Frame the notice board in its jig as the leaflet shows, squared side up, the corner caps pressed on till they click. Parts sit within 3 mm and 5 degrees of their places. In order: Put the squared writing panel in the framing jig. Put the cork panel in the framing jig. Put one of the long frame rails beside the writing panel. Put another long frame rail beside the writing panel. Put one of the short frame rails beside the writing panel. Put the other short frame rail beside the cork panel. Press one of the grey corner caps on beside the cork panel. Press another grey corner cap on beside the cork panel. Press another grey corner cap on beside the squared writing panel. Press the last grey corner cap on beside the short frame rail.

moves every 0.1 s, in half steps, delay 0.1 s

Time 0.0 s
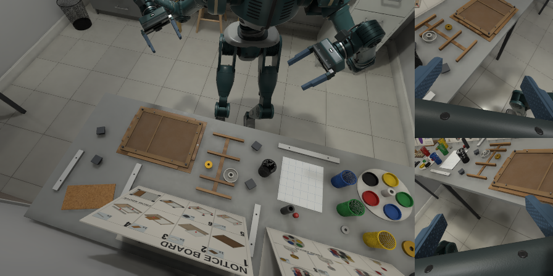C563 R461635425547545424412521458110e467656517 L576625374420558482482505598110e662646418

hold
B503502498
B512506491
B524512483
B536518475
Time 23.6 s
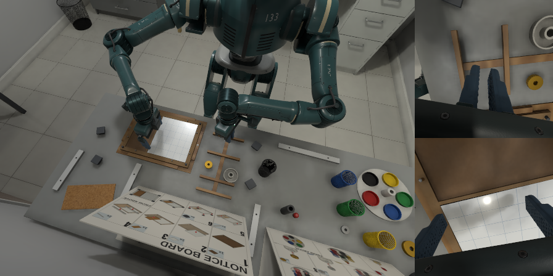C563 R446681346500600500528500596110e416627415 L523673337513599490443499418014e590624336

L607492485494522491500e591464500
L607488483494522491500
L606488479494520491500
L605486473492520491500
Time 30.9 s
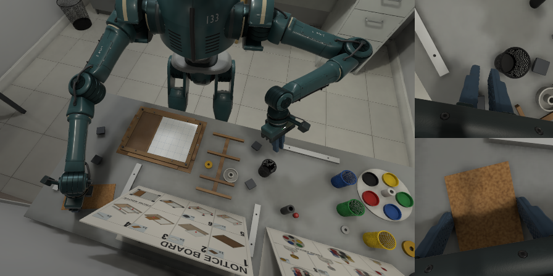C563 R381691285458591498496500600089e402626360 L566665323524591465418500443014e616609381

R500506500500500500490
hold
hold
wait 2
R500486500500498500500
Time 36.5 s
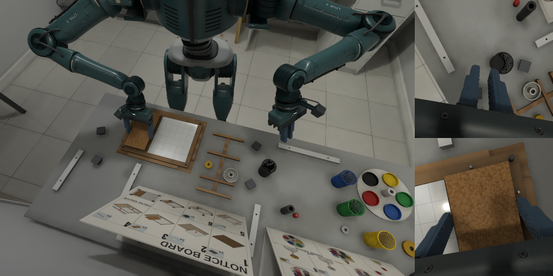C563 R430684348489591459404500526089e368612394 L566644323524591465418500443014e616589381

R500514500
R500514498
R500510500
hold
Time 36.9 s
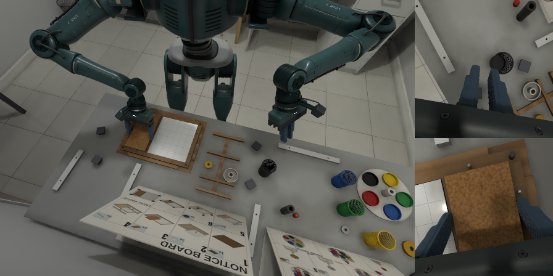C563 R430686348489591459404500527089e369613394 L566644323524591465418500443014e616589381

hold
hold
R500500500500500500511
hold
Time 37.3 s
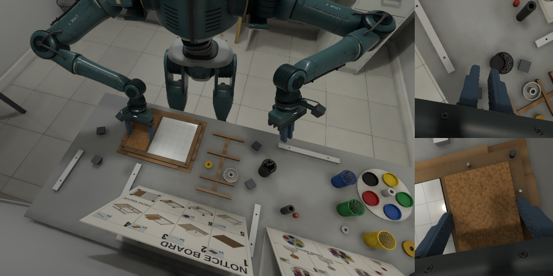C563 R430687348489591459404500527090e369613394 L566644323524591465418500443014e616589381

hold
hold
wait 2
R500476498500500500460
R498454490500500500460
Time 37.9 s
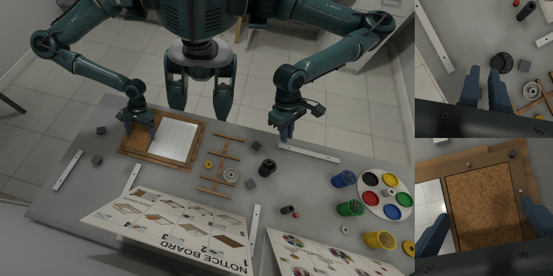C563 R430687348489591459404500527100e369613394 L566644323524591465418500443014e616589381

R497450460500502500460
R497458425498502500460e510476466
R495476403498500500460
R494492397
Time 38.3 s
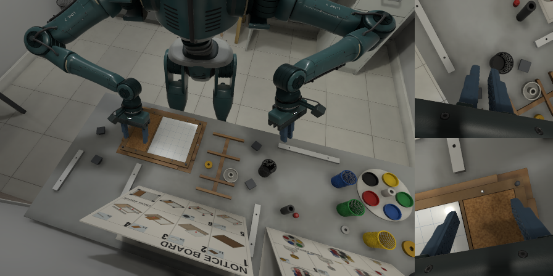C563 R429677336488590458404500528069e369609391 L566644323524591465418500443014e616589381

R493498394500502500500
R493498392498502500500
R493500396
R494504399e540500454
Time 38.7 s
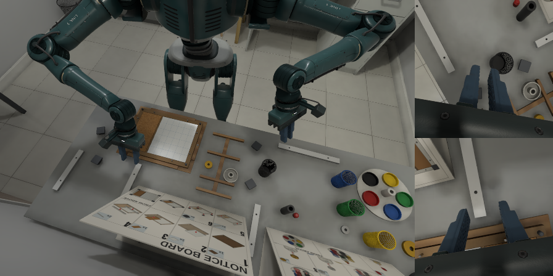C563 R428677313488590458404500529042e375608381 L566644323524591465418500443014e616589381

R496512419498502500500e538500461
R496518444
R497514470
hold
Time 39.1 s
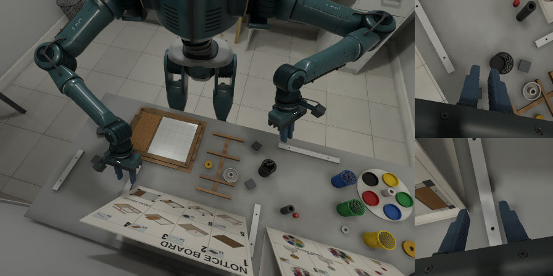C563 R427679297487590458404500530042e383609373 L566644323524591465418500443014e616589381

hold
hold
R495514505
R492530510
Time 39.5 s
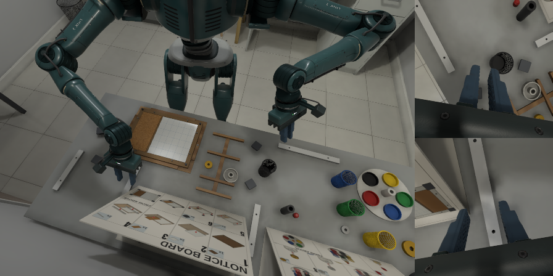C563 R427679297487590458404500529042e384609373 L566644323524591465418500443014e616589381

R488540512
R490542512
R495538507
R498530502
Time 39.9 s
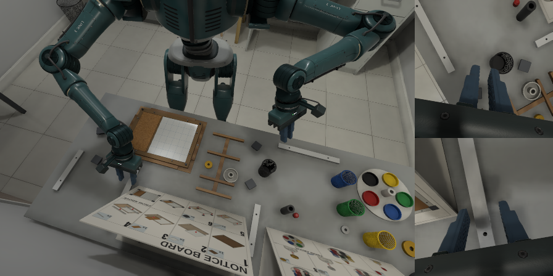C563 R425688299487590458404500530042e384613375 L566644323524591465418500443014e616589381

R500518500
hold
hold
R500500500500500500460
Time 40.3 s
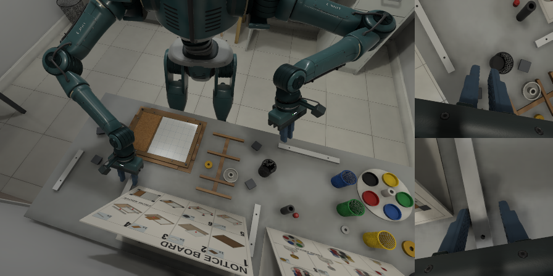C563 R424691299487590458404500530042e385615375 L566644323524591465418500443014e616589381

R500500500500500500460
R500500500500500500463
hold
hold
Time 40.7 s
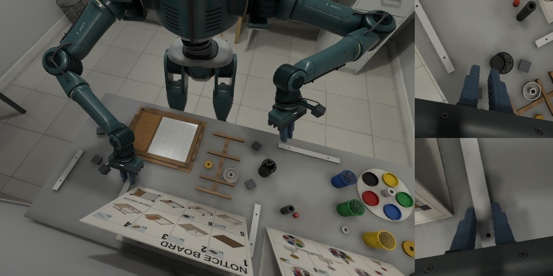C563 R425691299487590458404500530021e385615375 L566644323524591465418500443014e616589381

hold
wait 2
R500482500500496500500
R499464504500492500500
R488450524500492500500
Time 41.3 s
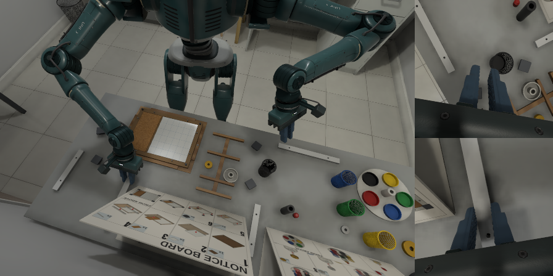C563 R425689299488590457404500527021e384614375 L566644322524591465418500443014e616589381

R474444547500492500500
R472450570500494500500e442464551
R477460587500494500500e444464559
R486474590500486500500
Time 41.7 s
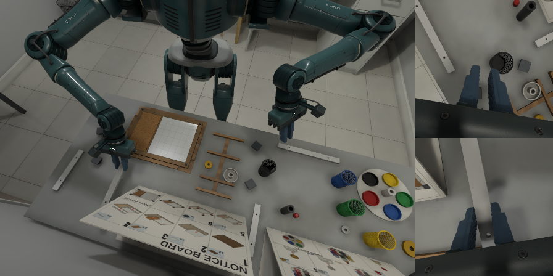C563 R420678312490589456403500522021e374607383 L566644323524591465418500443014e616589381

R491484587502476500500
R496494570502468500500
R499498553500464500500
R503500538500464500500
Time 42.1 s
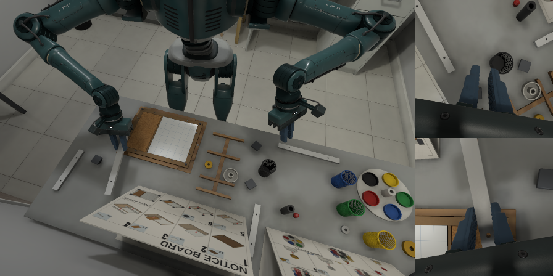C563 R418674329499590455400500503021e364602397 L566644323524591465418500443014e616589381

R503502528500466500500
R502504522500464500500
R504504520500464500500
R503502518500466500500
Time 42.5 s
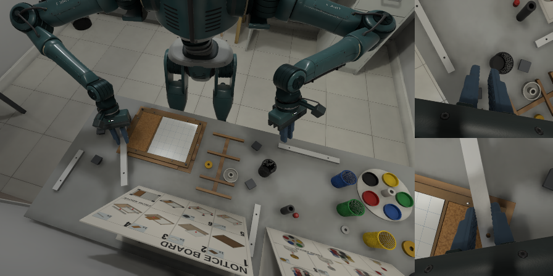C563 R419675335511589457403500475021e360599405 L566644323524591465418500443014e616589381

R503504516500466500500
R504504511500464500500
R504504509500464500500
R504504509500464500500
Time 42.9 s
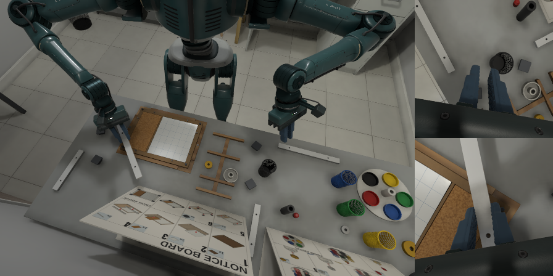C563 R419676338522590461413500451021e359597408 L566644323524591465418500443014e616589381

R504504509500464500500
R505504507500466500500e499490496
R505504507500466500500
R507504505500464500500
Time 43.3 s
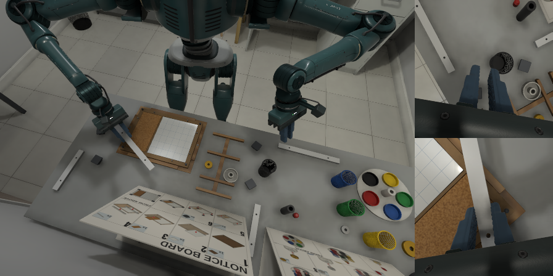C563 R420677340531590468427500432021e359596409 L566644323524591465418500443014e616589381

R507506507500464500500
R507506507500464502500
R509504504500464502500
R511504504500464500500
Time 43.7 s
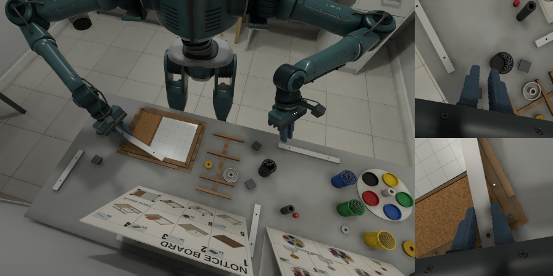C563 R422678341538590478451500413021e359595407 L566644323524591465418500443014e616589381

R515508503500466500500
R522516498500476500500
R525520491500486500500
R517514493
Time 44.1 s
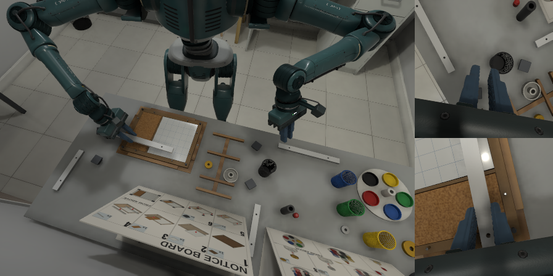C563 R426680341542590487471500404021e361597402 L566644323524591465418500443014e616589381

hold
hold
R510500486
R519502470
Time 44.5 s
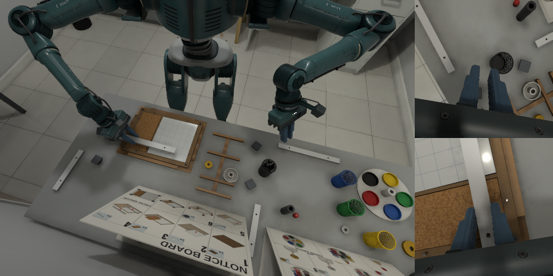C563 R428682340542590488472500404021e362598400 L566644323524591465418500443014e616589381

R524504463
R522504465e520504462
R523502467
R521504468
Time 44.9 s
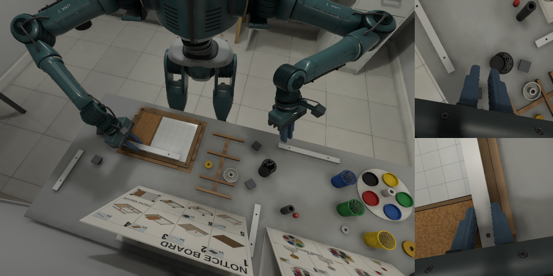C563 R433682333542590488472500404021e366600392 L566644323524591465418500443014e616589381

R511508480
R503512493500498500500
R500514502
R500512502
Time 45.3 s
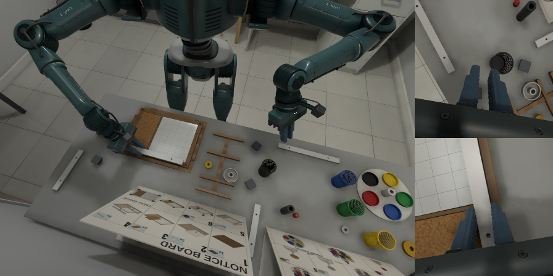C563 R435684329542590488473500404021e369601388 L566644323524591465418500443014e616589381

R500508500
R500504500
hold
hold
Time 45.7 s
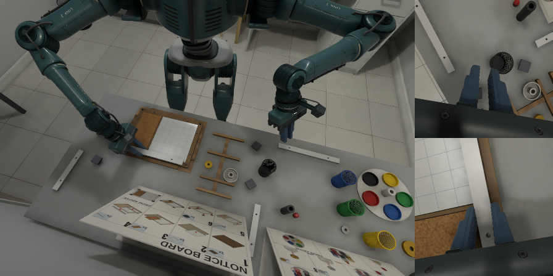C563 R435686329542590488473500404021e369602387 L566644323524591465418500443014e616589381

hold
R500502500
R500504500500500500513
R500504500
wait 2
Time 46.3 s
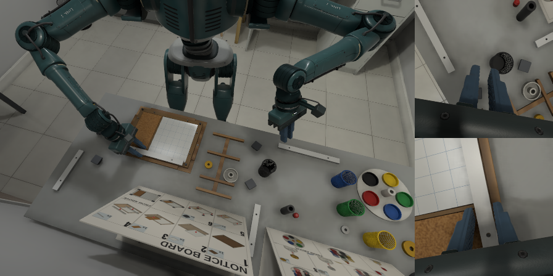C563 R435686329542590488473500404032e369603387 L566644323524591465418500443014e616589381

hold
hold
R498478502500502500500 L521516502500492500528
R494458503500506500500 L543532504500482500500
R478452504500516500500 L566546506500474500500
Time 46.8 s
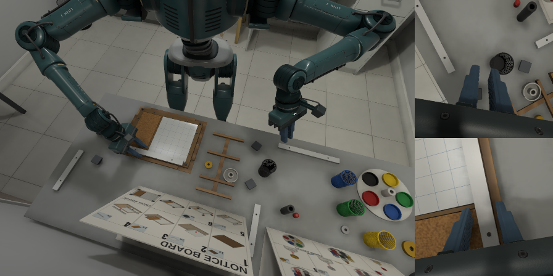C563 R435685330542590488473500404034e369602388 L567645323525591466419500441019e617589382

R463458509500528500500 L581556508500468500500
R452460513500536500500 L587562509500466500500
R446462514500536500500 L587562509500466500500
R443460512500536502500 L589562506500466500500
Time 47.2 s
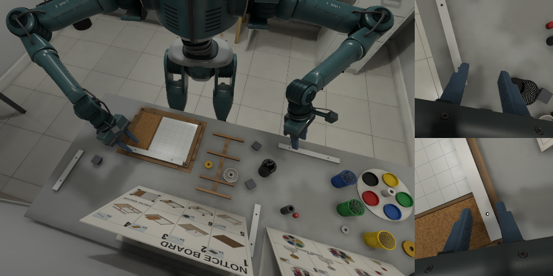C563 R429676331540590482458500409034e363596397 L581655324531591472432500427042e620591390

R444460514502536502500 L589562508500466500500
R446462514502536500500 L587562509500466500500
R444462514500536500500 L585558507500466500500
R444462514500536500500 L570548506500472500500
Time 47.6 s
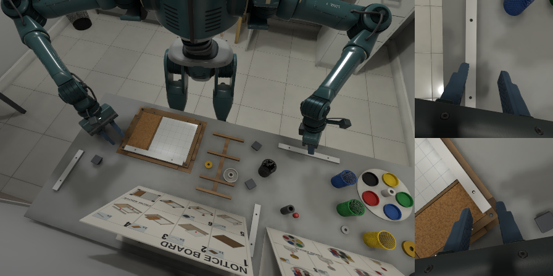C563 R415666334531590471432500427034e358592409 L603671326538591482456501410042e621592394

R446464514500534500500 L552536505500480500500
R457470512502528502500 L525518504500488500500
R467478508502522502500 L506506501
R482490503 L500500500
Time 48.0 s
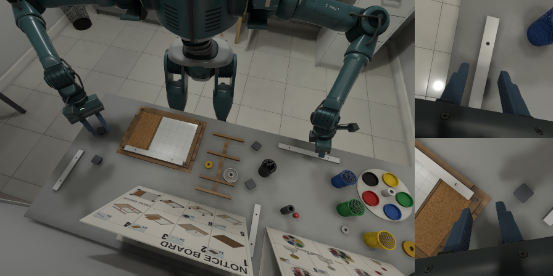C563 R404659337524590464417500444034e356589420 L615679327540591489471501404042e621593393

R494498501500502500500
hold
hold
L502514498500502500492
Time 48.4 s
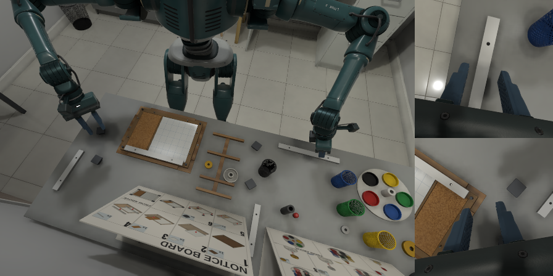C563 R401657338521591463413500450034e356588422 L615679327540591489472501404042e621593393

L502530498
L502542500
L502542500e493508483
L502536500498500500500
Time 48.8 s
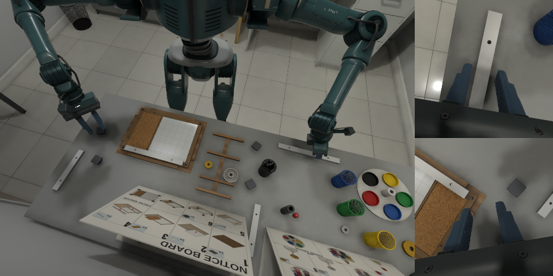C563 R401657338521591463413500450034e356588422 L616686327540591489471501404034e620595392

L500528498
L498518500
hold
L500500500
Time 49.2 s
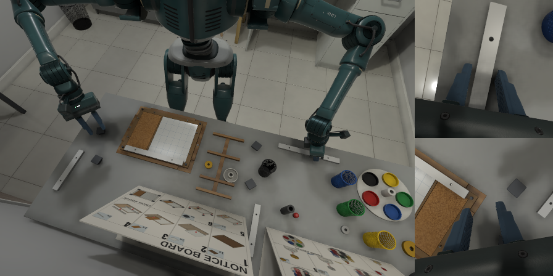C563 R401657338521591463413500450034e356588422 L616691327539591488471500404034e619597389

L500500502500500500466
hold
L500500500
hold
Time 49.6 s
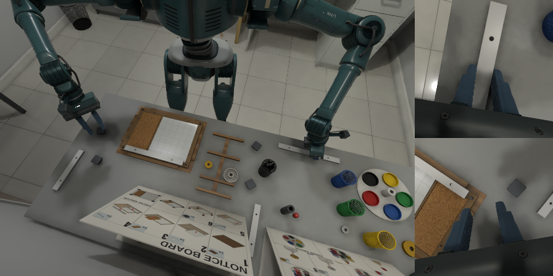C563 R401657338521591463413500450034e356588422 L615691327539591488471500404022e619597389

hold
hold
L500478500500506500500
L498454498500512500500
L488438500500522500500
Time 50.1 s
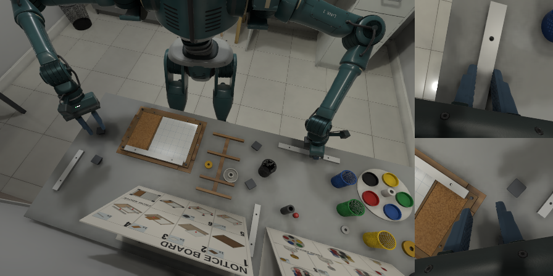C563 R401657338521591463413500450034e356588422 L616690327539591487469500405021e619596390

L478434500500532500500
L464436501500536500500
L449446501500536500500
L440456503500536500500
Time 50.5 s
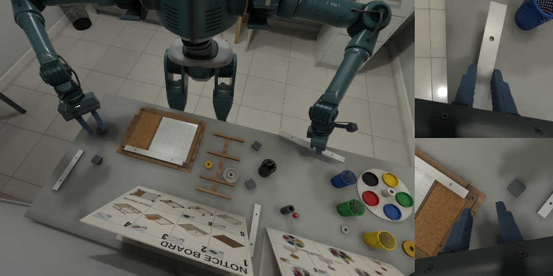C563 R401657338521591463413500450034e356588422 L611675327536591479449500414021e622591398

L434466504500536500500
L427474503500538500500
L426482505502538502500
L424486506500538502500
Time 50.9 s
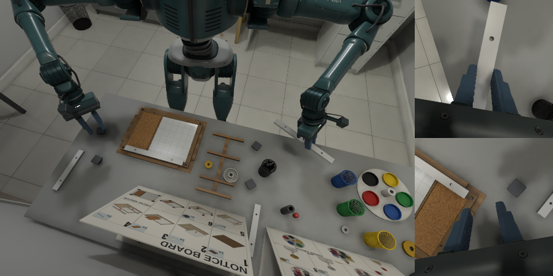C563 R401657338521591463413500450034e356588422 L596667328529591470427500431021e623590400

L424490508500536500500
L423496510500536500500
L423498510500536500500
L423498510500538502500e491502471
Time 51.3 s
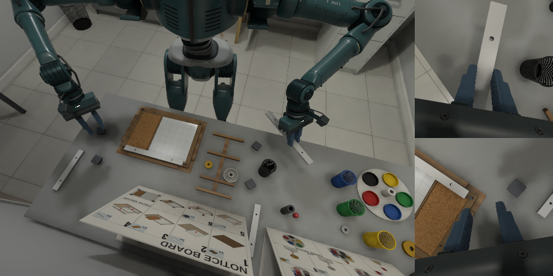C563 R401657338521591463413500450034e356588422 L579665329519591463411501455021e622591396

L425500512500538500500e491504471
L423500512500538500500
L423500514500536502500
L423500514500536502500
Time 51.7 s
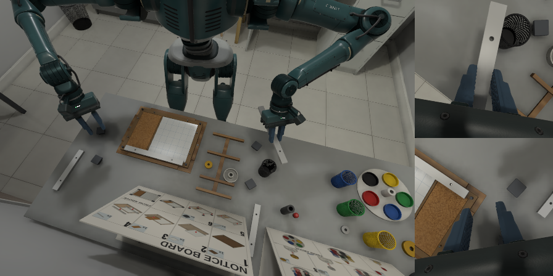C563 R401657338521591463413500450034e356588422 L564665331510591459402501479021e620593390

L424500516500536500500
L424500518500538500500
L424500518500538500500
L424500518500538500500e474510456
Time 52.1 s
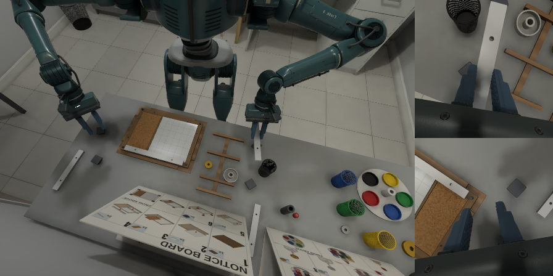C563 R401657338521591463413500450034e356588422 L545665335496591458401501510021e616596382

L426500519500538502500e470506457
L426500519500538502500e468508457
L425500522500538500500
L425498522500536500500
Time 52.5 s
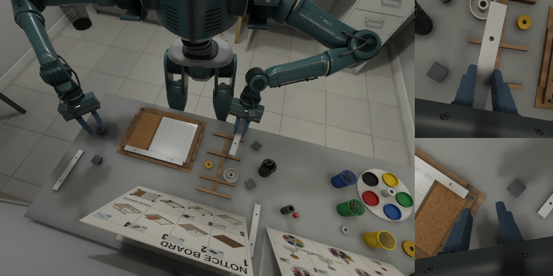C563 R401657338521591463413500450034e356588422 L528665339484591461408500538021e609598372

L425500524500536500500
L427500523500538502500
L425500526500538502500e451504456
L427500525500538500500
